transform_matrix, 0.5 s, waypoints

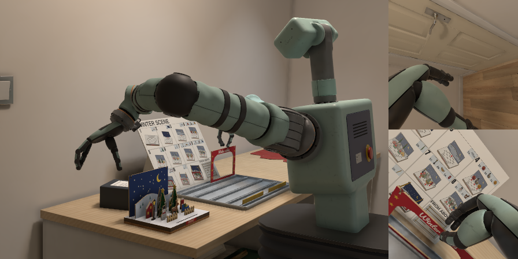R 636 -528 162, 6 0 -100, 100 -1 6, 13, tips 13 27 105, 18 52 105, 3 52 105. L 478 430 233, -23 29 -93, -73 -68 -3, 81, tips 13 10 103, 18 -89 104, 3 -90 105. Base. Camera -422 1458 508, 52 -85 -13, -85 -52 4
right matrix: 0.014 0.998 0.055 0.636 1.000 -0.014 0.000 -0.528 0.001 0.055 -0.998 0.162; gripper: 0.013; thumb: 0.013 0.027 0.105; index: 0.018 0.052 0.105; middle: 0.003 0.052 0.105
left matrix: 0.642 -0.731 -0.231 0.478 -0.671 -0.682 0.292 0.430 -0.371 -0.032 -0.928 0.233; gripper: 0.081; thumb: 0.013 0.010 0.103; index: 0.018 -0.089 0.104; middle: 0.003 -0.090 0.105
base: 0.000 0.000 0.000

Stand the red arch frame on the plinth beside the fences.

right matrix: 0.007 0.999 0.048 0.641 1.000 -0.007 -0.002 -0.525 -0.001 0.048 -0.999 0.150; thumb: 0.013 0.026 0.105
left matrix: 0.642 -0.731 -0.232 0.478 -0.671 -0.682 0.291 0.431 -0.371 -0.031 -0.928 0.233; thumb: 0.013 0.011 0.103
